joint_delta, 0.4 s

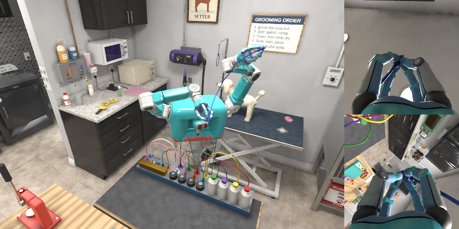R joints 122 50 -64 117 67 -90 94, 442 -47 1360, 90 17 -41, 42 -7 90, 10, tips 0 -6 120, 15 0 122, 0 17 122, -8 0 123. L joints 160 47 -108 77 -145 78 -156, 459 177 1729, 74 39 55, -11 87 -48, 5, tips 0 5 122, 15 0 122, 0 -14 122, -5 0 122. Torso joints 468. Base. Camera 1381 -332 1923, -87 9 -48, 11 99 -1

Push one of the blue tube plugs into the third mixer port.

R481399486423546492697496t500500500i497500499m500497499r504500498 L503430443382418394444495t500477482i468502475m502531477r531500471 B500500500
